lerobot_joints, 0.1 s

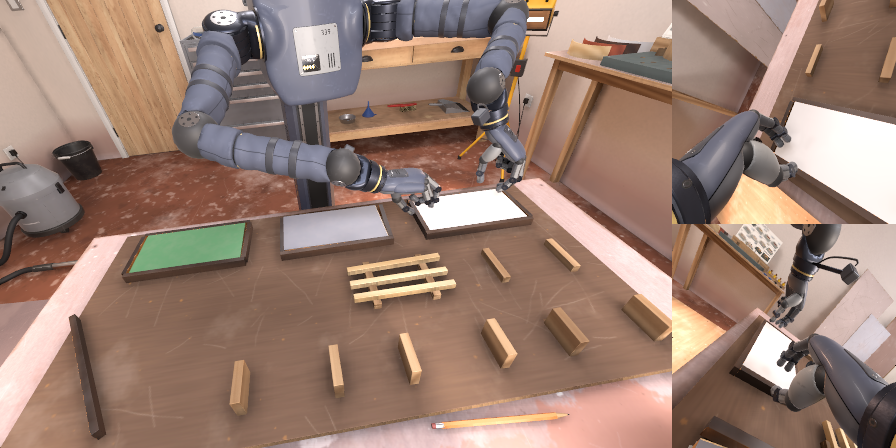R joints 64 26 -85 84 108 -25 -46, 545 79 59, 10 42 -90, 20 88 43, 30, tips 14 24 124, 24 69 125, 6 69 125, -10 40 66, -21 39 60. L joints 90 51 -106 102 60 -76 99, 551 276 71, -15 -13 -98, -75 -63 20, 31, tips 15 -24 124, 24 -70 125, 6 -70 125, -10 -40 66, -22 -39 60. Torso joints 632. Base. Camera 1025 -285 482, -74 24 -63, 36 93 -6
{"right_j1.pos": 64.4, "right_j2.pos": 25.7, "right_j3.pos": -85.4, "right_j4.pos": 83.9, "right_j5.pos": 107.7, "right_j6.pos": -25.0, "right_j7.pos": -45.7, "right_grip.pos": 32, "right_thumb_x.pos": 14.4, "right_thumb_y.pos": 24.1, "right_thumb_z.pos": 124.0, "right_index_x.pos": 23.7, "right_index_y.pos": 69.4, "right_index_z.pos": 125.0, "right_middle_x.pos": 5.9, "right_middle_y.pos": 69.5, "right_middle_z.pos": 124.9, "right_ring_x.pos": -9.9, "right_ring_y.pos": 40.0, "right_ring_z.pos": 66.3, "right_little_x.pos": -21.0, "right_little_y.pos": 39.3, "right_little_z.pos": 59.6, "left_j1.pos": 89.8, "left_j2.pos": 50.9, "left_j3.pos": -106.4, "left_j4.pos": 102.3, "left_j5.pos": 59.9, "left_j6.pos": -76.1, "left_j7.pos": 98.7, "left_grip.pos": 32, "left_thumb_x.pos": 14.8, "left_thumb_y.pos": -23.7, "left_thumb_z.pos": 124.4, "left_index_x.pos": 23.6, "left_index_y.pos": -69.7, "left_index_z.pos": 125.3, "left_middle_x.pos": 6.4, "left_middle_y.pos": -69.7, "left_middle_z.pos": 125.0, "left_ring_x.pos": -9.6, "left_ring_y.pos": -40.4, "left_ring_z.pos": 65.8, "left_little_x.pos": -21.5, "left_little_y.pos": -38.8, "left_little_z.pos": 60.0, "t1.pos": 632.0, "forward.pos": 0.0, "left.pos": 0.0, "turn_left.pos": 0.0}

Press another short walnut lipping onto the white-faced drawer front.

{"right_j1.pos": 64.6, "right_j2.pos": 25.7, "right_j3.pos": -85.5, "right_j4.pos": 84.0, "right_j5.pos": 107.6, "right_j6.pos": -25.0, "right_j7.pos": -45.4, "right_grip.pos": 32, "right_thumb_x.pos": 14.6, "right_thumb_y.pos": 24.0, "right_thumb_z.pos": 124.0, "right_index_x.pos": 23.6, "right_index_y.pos": 69.6, "right_index_z.pos": 125.0, "right_middle_x.pos": 5.9, "right_middle_y.pos": 69.4, "right_middle_z.pos": 125.0, "right_ring_x.pos": -9.9, "right_ring_y.pos": 40.0, "right_ring_z.pos": 66.4, "right_little_x.pos": -21.6, "right_little_y.pos": 39.4, "right_little_z.pos": 59.7, "left_j1.pos": 89.7, "left_j2.pos": 49.4, "left_j3.pos": -105.5, "left_j4.pos": 96.6, "left_j5.pos": 64.9, "left_j6.pos": -77.8, "left_j7.pos": 101.7, "left_grip.pos": 32, "left_thumb_x.pos": 14.6, "left_thumb_y.pos": -23.6, "left_thumb_z.pos": 124.3, "left_index_x.pos": 23.5, "left_index_y.pos": -70.2, "left_index_z.pos": 125.9, "left_middle_x.pos": 6.4, "left_middle_y.pos": -69.7, "left_middle_z.pos": 124.7, "left_ring_x.pos": -9.6, "left_ring_y.pos": -40.3, "left_ring_z.pos": 65.8, "left_little_x.pos": -21.4, "left_little_y.pos": -38.6, "left_little_z.pos": 59.4, "t1.pos": 630.8, "forward.pos": 0.0, "left.pos": 0.0, "turn_left.pos": 0.0}
